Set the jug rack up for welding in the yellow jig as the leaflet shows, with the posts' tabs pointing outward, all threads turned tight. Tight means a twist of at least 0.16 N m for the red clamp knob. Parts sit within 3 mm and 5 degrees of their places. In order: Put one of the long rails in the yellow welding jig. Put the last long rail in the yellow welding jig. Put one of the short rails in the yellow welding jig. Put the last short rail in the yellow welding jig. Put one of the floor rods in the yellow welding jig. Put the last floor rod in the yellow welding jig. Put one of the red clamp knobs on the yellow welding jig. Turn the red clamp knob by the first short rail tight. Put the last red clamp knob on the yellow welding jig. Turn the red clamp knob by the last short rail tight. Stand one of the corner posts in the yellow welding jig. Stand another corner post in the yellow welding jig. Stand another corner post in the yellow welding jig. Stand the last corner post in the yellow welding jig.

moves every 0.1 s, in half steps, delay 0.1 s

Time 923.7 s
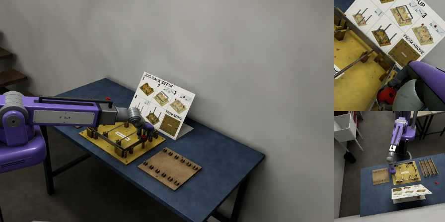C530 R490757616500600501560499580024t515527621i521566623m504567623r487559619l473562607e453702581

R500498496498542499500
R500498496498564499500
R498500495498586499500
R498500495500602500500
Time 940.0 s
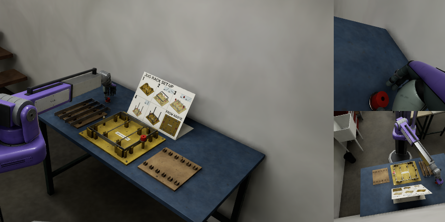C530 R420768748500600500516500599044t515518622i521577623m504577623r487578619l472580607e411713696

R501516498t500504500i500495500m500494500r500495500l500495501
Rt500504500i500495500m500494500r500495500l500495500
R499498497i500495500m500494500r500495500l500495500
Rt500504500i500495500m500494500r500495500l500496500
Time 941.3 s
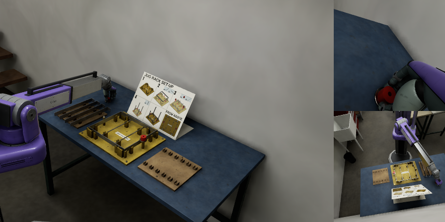C530 R420773748500600500516500599024t515527622i521568623m504566623r487561619l472563608e411717696

R501496498
hold
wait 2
R499468497
R500440496500498500500
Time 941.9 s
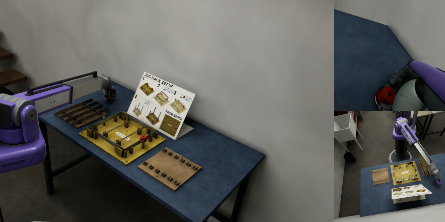C530 R420773748500600500516500599024t515527622i521568623m504566623r487561619l472563608e411717697

R500432487500490500500
R500442476500480500500
R502462461498470499500
R504472449498464499500
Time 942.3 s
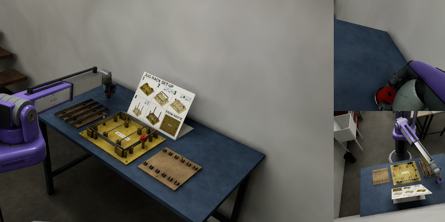C530 R420763746500600500510500599024t515527622i521568623m504566623r487561619l472563608e413708694

R504482443500460500500
R504484443499460502500
R506486443499460502500
R504486443497458501500
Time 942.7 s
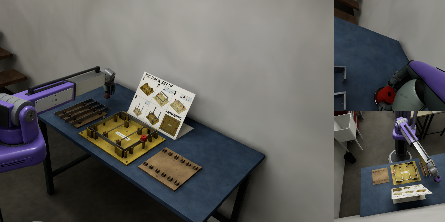C530 R421759736501600500484500599024t515527622i521568623m504566623r487561619l472563608e419704686

R504486443498458499500
R504486443498458499500
R504486443499460502500
R505486441497460501500
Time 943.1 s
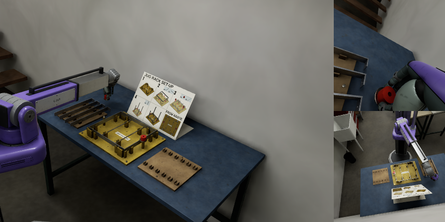C530 R422756725501600499457501590024t515527622i521568623m504566623r487561619l472563608e426702679

R504486443497460501500
R504486443497460501500
R504488443499460502500
R505488441500458500500
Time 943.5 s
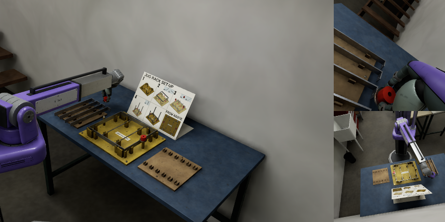C530 R423754714501600499434502575024t515527622i521568623m504566623r487561619l472563608e431700674

R507488442500458500500
R504488443498458499500
R504488443497460501500
R505488441497460501500
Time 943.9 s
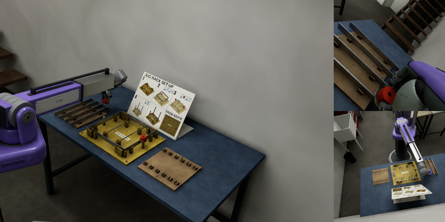C530 R424752703502600500415501553024t515527622i521568623m504566623r487561619l472563608e436698670

R507488442497460501500
R504488443497460501500
R504488443497458501500
R507488442500458500500
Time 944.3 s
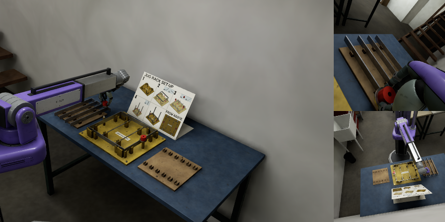C530 R425750692501600500404501528024t515527622i521568623m504566623r487561619l472563608e439696666

R507488442500460500500
R505488441498460499500
R504488443497460501500
R504488443497458501500
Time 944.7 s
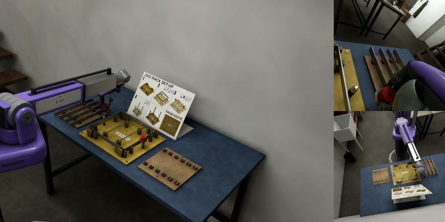C530 R426748681501600501400501500024t515527622i521568623m504566623r487561619l472563608e439695663

R505492447498460499500
R505498452498464499500
R503510464497472501500
R503520475497482501500
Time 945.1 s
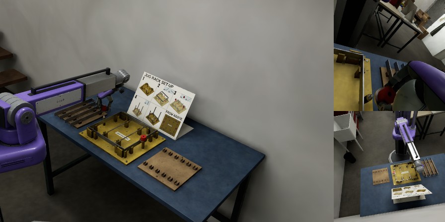C530 R427747670500600501404500473024t515527622i521568623m504566623r487561619l472563608e438694660

R501516487498490499500
hold
hold
hold
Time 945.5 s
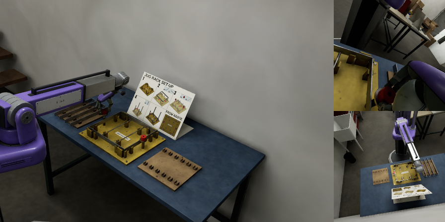C530 R427750667500600500406500465024t515527622i521568623m504566623r487561619l472563608e438696660

R499500497
R498504499
R496508498
R496510498
R499510497
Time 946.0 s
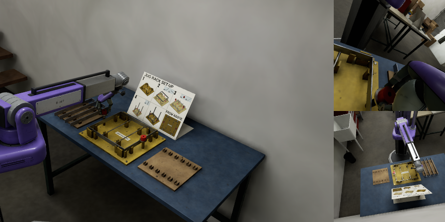C530 R427751668500600500406500465024t515527622i521568623m504566623r487561619l472563608e438697660

R499510497
R499510497
R499510497
R501510498
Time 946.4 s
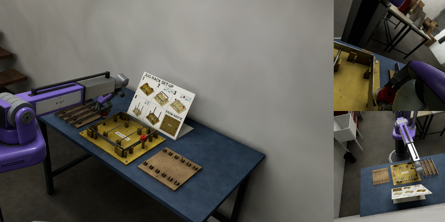C530 R427753668500600500406500465024t515527622i521568623m504566623r487561619l472563608e438700660

R501510498
R498510499
R499510497
R499498497
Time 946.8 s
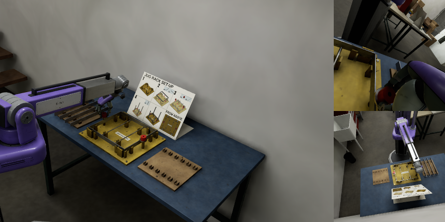C530 R427756668500600500406500465024t515527622i521567623m504566623r487561619l472563608e438702660

Rt502516495m500495499
hold
hold
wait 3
R499498497501528498500t502519494i500489498m500494498
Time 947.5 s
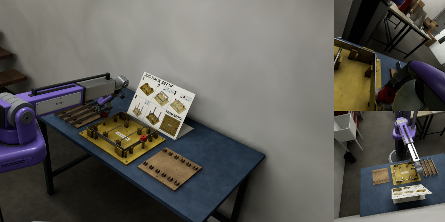C530 R427756668500600500406500465024t516527622i521567623m504565623r487561619l472563608e438702660

R499498497501572498500
R500500496500606500500
R500500496502618501500t502520493
R500498496502620501500
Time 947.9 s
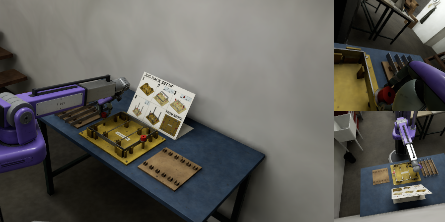C530 R427756668501600499400501505024t515527622i521567623m504565623r487561619l472563608e440701650

R500498496501620498500
R500498496501622498500
R498500495501622498500
R498500495503622499500
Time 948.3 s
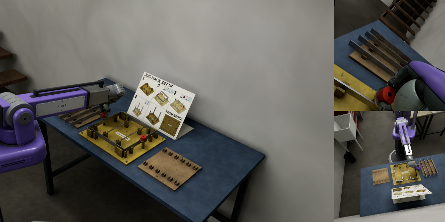C530 R427756668500600499435501576024t515527622i522567623m504566623r487561619l472563608e432701630

R498500495501620498500
R498498495501600498500t505519494i499488497m501492497
R497498497501570498500
R499500497501550498500
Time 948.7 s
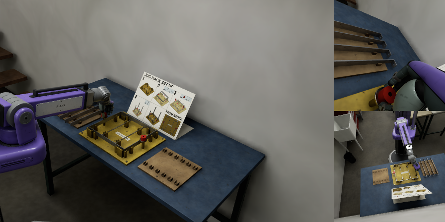C530 R427756667500600499508501600024t514528621i522568623m504567623r487561619l472563608e414700620

R497502497501542498500
R497502497501540498500
R497502497500540500500
R497504497498558499500
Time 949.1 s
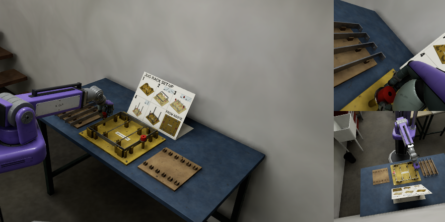C530 R427756667500600500539500592024t515528622i521568623m504567623r487561619l472563608e406700619

R496504498497588501500
R496502498498610499500
R496502498498618499500t503517494i499486497
R498502499499622497500
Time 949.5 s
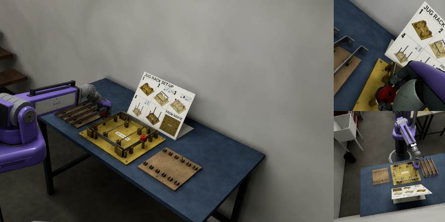C530 R427756667499600500580501559024t516529622i521569623m504567623r487561619l472563608e396700625

R498502499499622497500
R498502499498622499500
R498502499500620500500
R500502500500620500500
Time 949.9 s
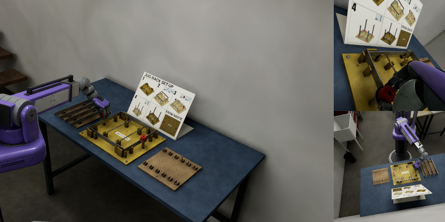C530 R426756667500600501598500481024t517529622i521569623m504567623r487561619l472563608e391701645

R500502500497620501500
R499502502497620501500
R500502500499618502500
R500502500499592502500t500517494
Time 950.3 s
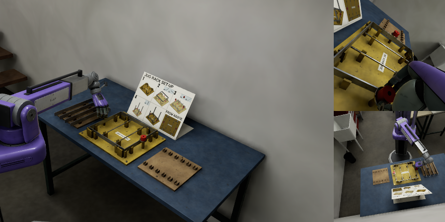C530 R426756667501600501553500415024t517528622i521568623m504566623r487561619l472563608e400702665

R500502500499548502500
R501500498499514502500
R499500497
hold
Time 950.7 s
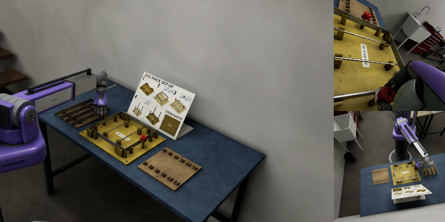C530 R427756668501600500515500401024t516528622i521568623m504566623r487561619l472563608e409702671

R498502499t501512496i499491498m500495498
Rt500504499i500497499m500498499
Rt500499500i500501500m500501500
Rr500501500l500501500
R499502497t500499500i500501500m500501500r500502500l500502500
Rt500499500m500502500
Rt500496500i500503500m500504500r500504500l500504500
Rt499493500i500507500m500509500r500509500l500509500
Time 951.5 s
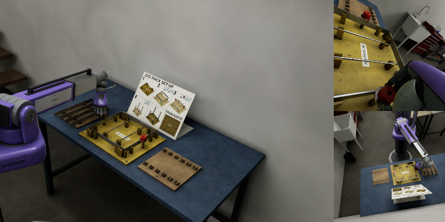C530 R426756668500600500515500401028t516526622i521570623m504568623r487563619l472565608e409702671

Rm500509500r500510500l500510500
Rt499497500i499505500m500504500r500509500l500508500
Ri499500500
Ri500498500
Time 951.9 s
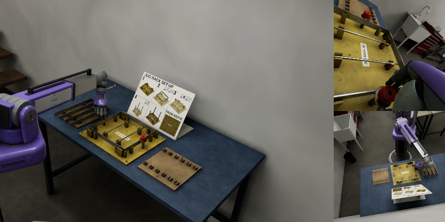C530 R426757668500600500515500401042t515520622i521577623m504576623r487574619l472576608e409702671

R501498498500490500500m500499500
R501498498500454500500
R499500497500414500500
R497498497500392500500
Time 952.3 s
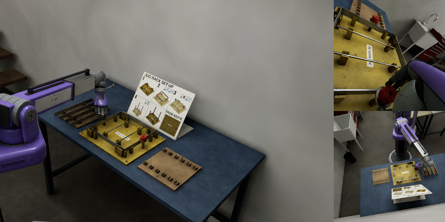C530 R427757668500600500534500406040t515520622i521575623m504575623r487575619l472576607e407702670

R497496497500386500500
R499496497501386498500
R500498496501386498500
R500498496501386498500
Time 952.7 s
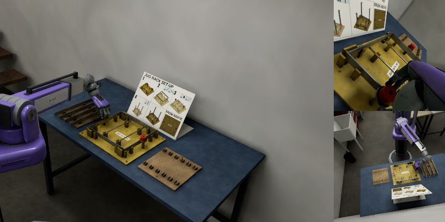C530 R426757667500600500590500455040t515520622i521575623m504575623r487575619l472576607e394702655

R500498496501386498500
R499498497502386501500
R499496497502388501500
R502496496503392499500
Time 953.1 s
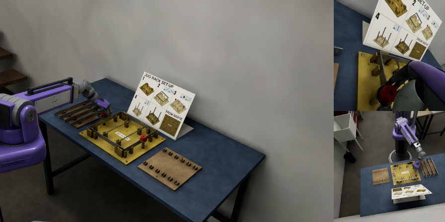C530 R426757667499600499595501531040t515520622i521576623m504575623r487575619l472576607e392701635

R502498496503394499500
R503498497502398501500i500498500
R503498497502402501500
R503496499504398502500
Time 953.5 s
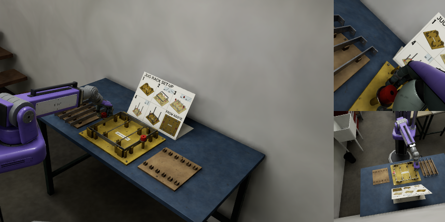C530 R426757667500600498551502586040t515520622i521575623m504575623r487575619l472576607e401701622

R503496499504394502500
R503496499502388501500
R503498499501386503500
R502498501501386503500
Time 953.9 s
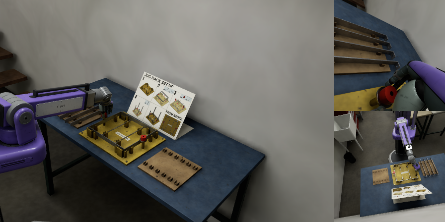C530 R427757667501600499482501598040t515520622i521574623m504575623r487575619l472576607e417701620

R502496501501384503500
R500496500501384503500i499500500
R501498498499386502500i500501500
R501498498499388502500
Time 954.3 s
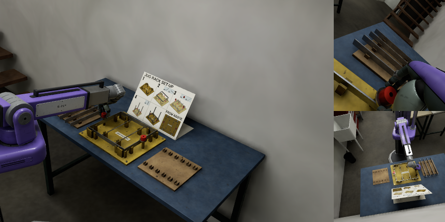C530 R427757667501600500418501557039t515520622i521574623m504575623r487575619l472576607e434702633

R500496500499386502500i500498500l501499500
R500496500497386501500t500503500i500494500m500496500r500496500l501496500
R500496500497386501500t500505500i500494500m500495500r500495500l500495500
R500496500497414501500m500495500r500495500l500494500
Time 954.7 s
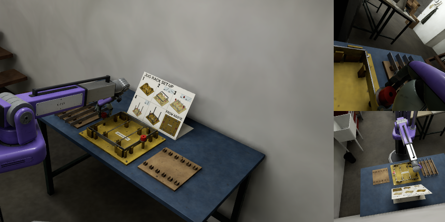C530 R427757667501600501401501484036t515521622i521572623m504573623r487573619l473574608e439702652

R500498500497454501500t500504500i500499500m500495500r500495500l500494500
Rt500498500m500495500r500495500l500493500
Rm500495500r500495500
Rt500503499i500495499m500499499r500495500
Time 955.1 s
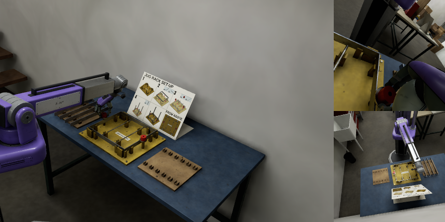C530 R427757668500600500410500456031t515524622i521571623m504568623r487567619l472566608e436702662

Rt500509499i500492499m500499499
Rm500499499
hold
Rt501508498i500493499m500497499r500499500l500499500
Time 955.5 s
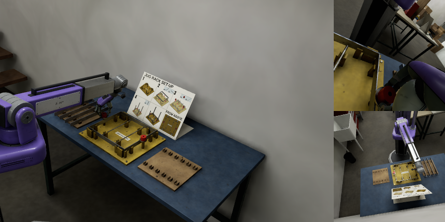C530 R427756668500600500410500456027t515526622i521568623m504567623r487563619l472564608e436702662

Rt501510498i500492499r500498500
R501500498500506500500t501511497i500491498m500496499l500499500
R502500496500542500500t501512497l500499500
R500500496500582500500t501514496i499489498r500499500l500499500
R500500496502608501500
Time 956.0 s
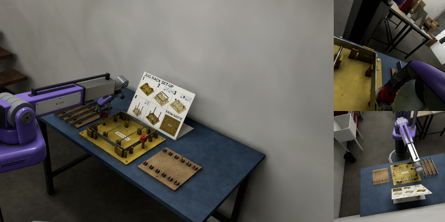C530 R427756668500600499404500472025t514527622i522568623m504566622r487561619l472563608e437702661

R500500496502614501500t504516495i499489498m500496499
R500500496500616500500t505518494i499488497m500495499r500499500l500499500
R500500496501616498500
R500500496501614498500t505520493i499487497m501494499
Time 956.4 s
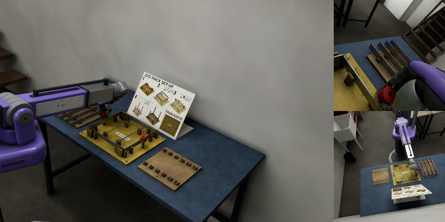C530 R427756668500600499411501546024t513527622i521567623m504566622r487560619l472562608e439702642

R498500495503614499500
R498500495503614499500
R498500495501614498500
R496502494500614500500
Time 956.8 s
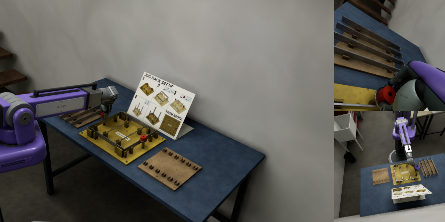C530 R427756667500600500469500595024t514528621i521567623m504566623r487559619l472562608e426701625

R496502494500614500500
R495500496501608498500t505520493i500485497
R495500496501600498500
R495500497500600500500
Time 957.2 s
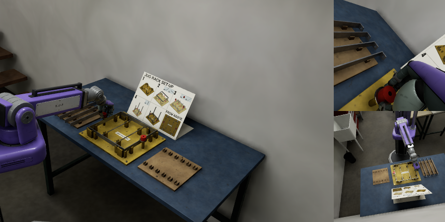C530 R427756667500600499542500591024t515528621i521568623m504566623r487559619l472562608e408701619

R495502497500602500500
R496502498500606500500
R496500500500610500500
R496500500500612500500
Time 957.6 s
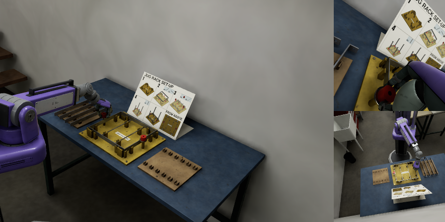C530 R427756667500600500591500542024t515528621i522568624m504566623r487559619l472562608e395701627

R497500501500614500500
R497500501500614500500
R497500501500614500500
R497500501500614500500
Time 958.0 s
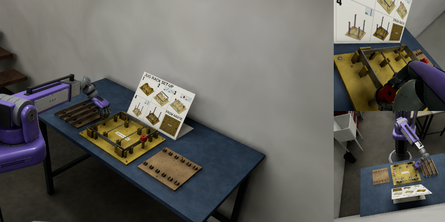C530 R427756667501600500594499467024t516528622i522568623m504566623r487559619l472562608e391701646

R499500502499614502500
R499500502499614502500
R500500500502612501500
R500500500500592500500
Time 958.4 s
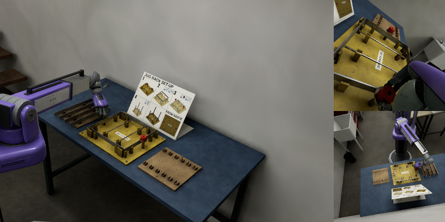C530 R426757667501600500545500411024t516528622i522568623m504566623r487559619l472562608e400702665

R500500500499552502500
hold
hold
hold
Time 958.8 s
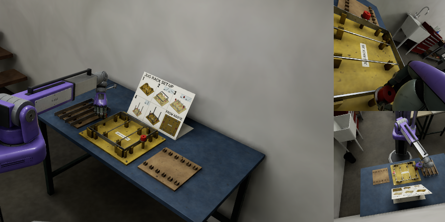C530 R426757668500600499515499401024t516528622i522568623m504566623r487559619l472562608e409702672

Rt501510498i499492499m500497499
Rt499500500i500499500m499500500
R501502498t500499500i500501500m500501500r500501500l500501500
hold
Rt501500500i500501500m501502500r500502500l500502500
Rt501499500i500502500r500502500l500502500
Rt500495499i500506499m500506500r500506500l500506500
Rt500492500i499509499m500510500r500509500l500512500
Ri499509498m499509500r500509500l500511500
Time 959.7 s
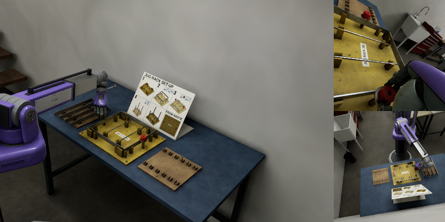C530 R426757668500600499515499401032t516524621i522572623m505570623r487564619l472566608e409702672

Rt499498500i499503499m499503500r500509500l500508500
Ri500498500r500506500
Rm500498500
hold
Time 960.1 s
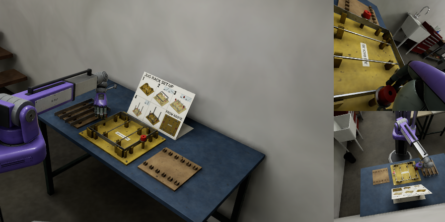C530 R426757668500600499515499401041t515520621i521576622m504575623r487574619l472576607e409703672

hold
R499498497500476500500i500499500
R499498497500436500500
R499498497500404500500
R499496497500392500500
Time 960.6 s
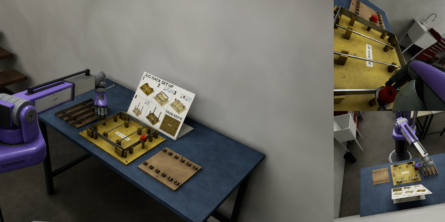C530 R427757668500600499533500405039t515520621i521575623m504575623r487575619l472576607e405703669

R499496497503386499500
R499498497503388499500
R500498496501388498500
R500498496501388498500
